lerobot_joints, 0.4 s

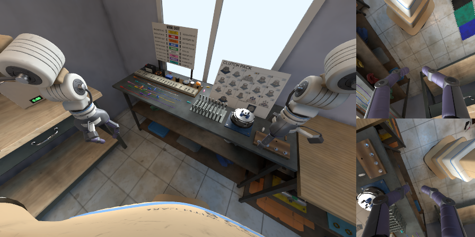R joints 111 41 -107 113 -81 13 27, 360 -281 1030, -1 0 -100, -71 71 0, 24, tips 0 -21 146, 0 20 147. L joints 122 51 -119 132 -75 12 117, 299 318 1029, 0 0 -100, -65 76 0, 27, tips 0 22 146, 0 -22 147. Torso joints 570. Base. Head 8 49. Camera 94 10 1436, 64 9 -76, 14 -99 0
{"right_j1.pos": 111.4, "right_j2.pos": 40.7, "right_j3.pos": -107.3, "right_j4.pos": 113.5, "right_j5.pos": -80.7, "right_j6.pos": 13.2, "right_j7.pos": 26.6, "right_grip.pos": 19, "right_thumb_x.pos": 0.0, "right_thumb_y.pos": -20.6, "right_thumb_z.pos": 146.0, "right_index_x.pos": 0.0, "right_index_y.pos": 19.8, "right_index_z.pos": 146.7, "left_j1.pos": 122.3, "left_j2.pos": 51.4, "left_j3.pos": -118.5, "left_j4.pos": 131.7, "left_j5.pos": -75.2, "left_j6.pos": 12.4, "left_j7.pos": 117.3, "left_grip.pos": 22, "left_thumb_x.pos": 0.0, "left_thumb_y.pos": 22.5, "left_thumb_z.pos": 145.8, "left_index_x.pos": 0.0, "left_index_y.pos": -21.6, "left_index_z.pos": 146.5, "t1.pos": 570.3, "forward.pos": 0.0, "left.pos": 0.0, "turn_left.pos": 0.0, "pan.pos": 8.0, "tilt.pos": 49.3}

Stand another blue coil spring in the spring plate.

{"right_j1.pos": 111.3, "right_j2.pos": 40.6, "right_j3.pos": -107.4, "right_j4.pos": 113.3, "right_j5.pos": -80.6, "right_j6.pos": 13.1, "right_j7.pos": 26.5, "right_grip.pos": 19, "right_thumb_x.pos": 0.0, "right_thumb_y.pos": -20.7, "right_thumb_z.pos": 146.0, "right_index_x.pos": 0.0, "right_index_y.pos": 19.6, "right_index_z.pos": 146.7, "left_j1.pos": 122.2, "left_j2.pos": 51.4, "left_j3.pos": -118.5, "left_j4.pos": 131.5, "left_j5.pos": -75.2, "left_j6.pos": 12.4, "left_j7.pos": 117.1, "left_grip.pos": 22, "left_thumb_x.pos": 0.0, "left_thumb_y.pos": 22.7, "left_thumb_z.pos": 145.8, "left_index_x.pos": 0.0, "left_index_y.pos": -22.1, "left_index_z.pos": 146.4, "t1.pos": 570.3, "forward.pos": 29.7, "left.pos": 77.5, "turn_left.pos": -7.9, "pan.pos": 8.0, "tilt.pos": 49.3}
